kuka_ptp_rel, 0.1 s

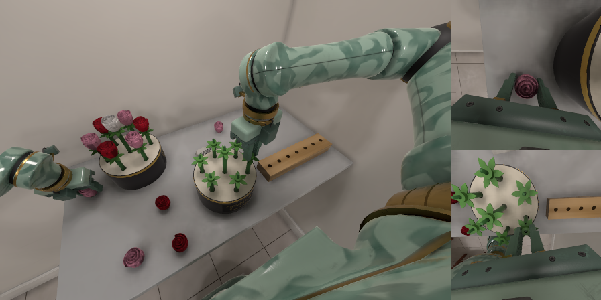R joints 116 60 -102 134 129 -103 94, 372 -230 174, 0 1 -100, 18 -98 -1, 16. L joints 92 40 -103 88 -126 70 -157, 590 222 21, 27 -6 -96, -22 -98 0, 42. Torso joints 277. Base. Camera 160 -37 509, 57 -31 -76, -48 -88 0

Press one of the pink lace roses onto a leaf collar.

R: PTP_REL {A1 -0.80, A2 0.18, A3 -0.17, A4 0.00, A5 -1.10, A6 0.43, A7 -0.32}
R: GRIP(12.9)
L: PTP_REL {A1 1.55, A2 0.81, A3 -0.12, A4 3.11, A5 -0.24, A6 1.48, A7 0.40}
L: GRIP(37.5)
